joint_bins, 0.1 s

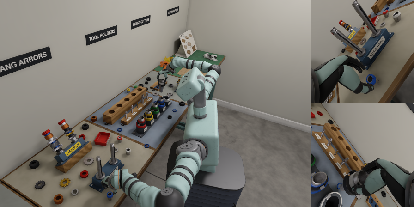R joints 92 135 -87 104 131 -59 7, 371 -583 228, 1 0 -100, 100 -9 1, 32, tips 14 16 104, 18 61 105, 3 59 105. L joints 82 107 -91 129 78 -33 38, 438 329 71, 0 0 -100, -91 42 0, 43, tips 13 -11 105, 20 -67 105, 5 -67 105. Torso joints 183. Base. Camera 138 920 1002, 15 -82 -55, -97 -22 6

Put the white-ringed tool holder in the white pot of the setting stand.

130 133 119 130 129 133 118 54 128 128 128 128 128 128 128 128 128 128 128 128 128 128 128 128 137 128 128 128 128 128 128 128 128 128 128 128 128 128
